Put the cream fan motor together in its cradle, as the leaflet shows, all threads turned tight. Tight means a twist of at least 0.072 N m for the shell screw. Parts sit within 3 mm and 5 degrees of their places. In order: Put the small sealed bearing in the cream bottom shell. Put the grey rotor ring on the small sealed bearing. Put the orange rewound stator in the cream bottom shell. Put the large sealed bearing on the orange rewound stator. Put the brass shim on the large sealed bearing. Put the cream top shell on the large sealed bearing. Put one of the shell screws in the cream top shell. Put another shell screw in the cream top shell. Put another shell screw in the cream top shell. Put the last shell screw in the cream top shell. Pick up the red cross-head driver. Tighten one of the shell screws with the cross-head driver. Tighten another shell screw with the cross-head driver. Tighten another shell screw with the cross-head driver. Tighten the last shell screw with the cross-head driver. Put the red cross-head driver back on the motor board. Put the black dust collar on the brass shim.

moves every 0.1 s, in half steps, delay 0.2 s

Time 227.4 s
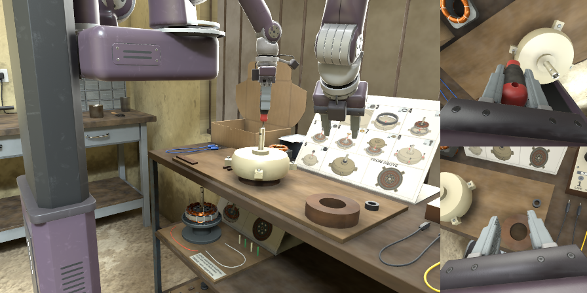C513 R565532426530577557588500453046e545419392 L536531512500600500493500400032e491422496

L495504499500620500500
L493504500500622500500
L493504500500620500500
L494504501500620500500
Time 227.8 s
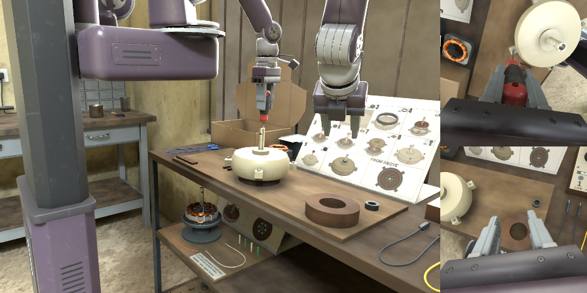C513 R565532426530577557588500453046e545419392 L536531512500600500426500432032e491421496

L494504501500620500500
L493504504500620500500
L493504504500622500500
L495504503502620499500
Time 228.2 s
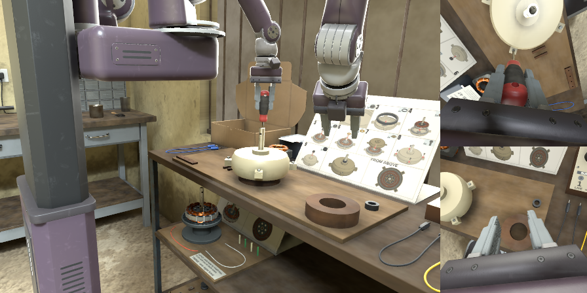C513 R565532426530577557588500453046e545419392 L535531512500600500401500514032e491421496

L495504503502620499500
L496504505502620499500
L496504505502620499500
L498504504502620499500
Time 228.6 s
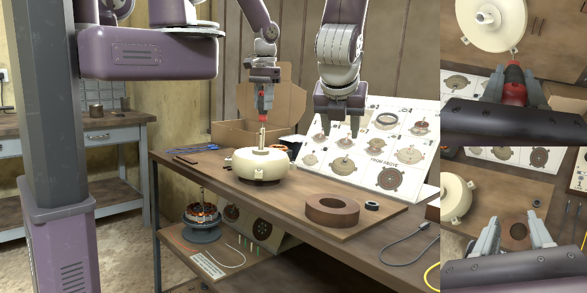C513 R565532426530577557588500453046e545419392 L534531512500600500448500586032e491421497

L498504504502620499500
L500504504502620499500
L499504503502620499500
L499504503501622497500
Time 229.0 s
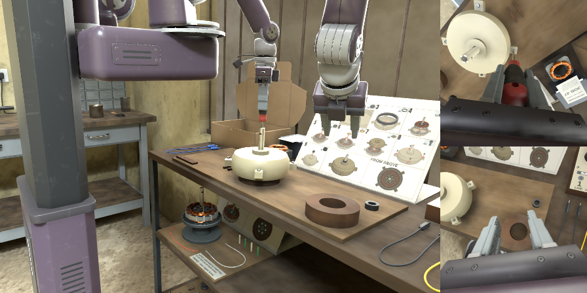C513 R565532426530577557588500453046e545419392 L534531513500600499533501594032e491421497

L499504503501622497500
L501504502501620497500
L500504500501610497500
L500504500501572497500
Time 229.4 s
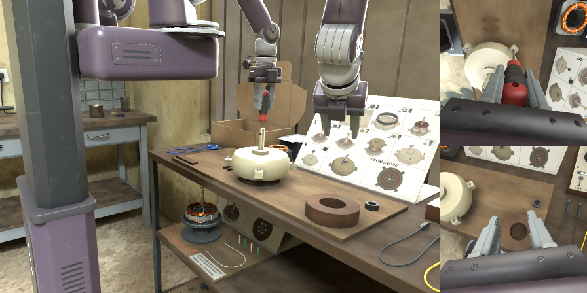C513 R565532426530577557588500453046e545419392 L535531513500600499590501544032e491422497

L498504501
hold
hold
L498498501
